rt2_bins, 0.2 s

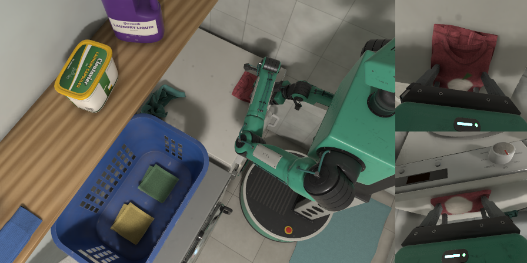R 381 -221 24, 66 -2 -75, 2 100 0, 98. L 435 -223 39, 12 -1 -99, -1 -100 1, 105. Base. Camera 293 577 1403, 19 -31 -93, -87 -49 -2

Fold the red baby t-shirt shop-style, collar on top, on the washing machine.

0 128 128 128 128 128 128 27 132 128 126 128 128 128 12 128 128 128
